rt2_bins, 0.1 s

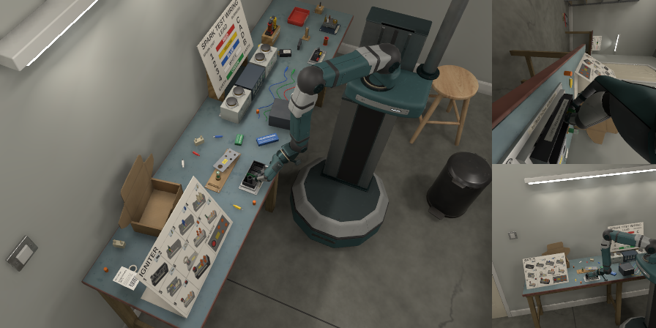R 477 -342 47, 14 -74 -66, 99 9 11, 0, tips 15 34 125, 16 55 126, 6 44 67. Base. Camera 1427 44 1614, -52 -24 -82, -41 91 0

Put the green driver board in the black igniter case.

0 128 128 128 128 128 128 241 128 128 128 128 128 128 128 128 128 128 128 128
